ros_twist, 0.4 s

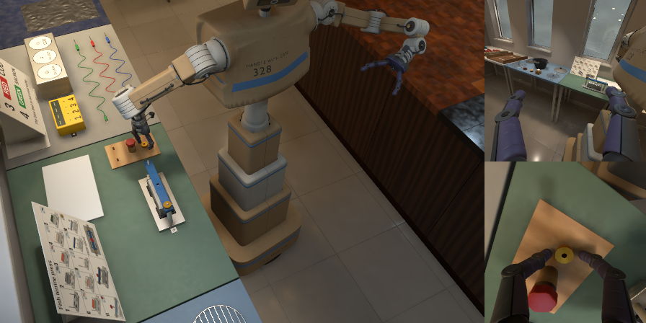R -229 -445 24, 0 0 -100, 95 31 0, 42, tips 0 -30 146, 0 29 146. L 347 301 449, 17 -98 -14, -96 -20 19, 126, tips 0 75 146, 0 -74 147. Base. Camera 1051 -881 1528, -49 38 -78, 59 81 3

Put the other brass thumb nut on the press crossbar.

right_twist: {linear: {x: 0.000, y: 0.000, z: 0.000}, angular: {x: 0.00, y: 0.00, z: 0.00}}
right_gripper: {position: 0.029}
right_thumb: {thumb_x: 0.000, thumb_y: 0.019, thumb_z: 0.000}
right_index: {index_x: 0.000, index_y: -0.017, index_z: 0.001}
left_twist: {linear: {x: 0.000, y: 0.000, z: 0.000}, angular: {x: 0.00, y: 0.00, z: 0.00}}
left_gripper: {position: 0.126}
left_thumb: {thumb_x: 0.000, thumb_y: 0.000, thumb_z: 0.000}
left_index: {index_x: 0.000, index_y: 0.000, index_z: 0.000}
cmd_vel: {linear: {x: 0.000, y: 0.000}, angular: {z: 0.000}}
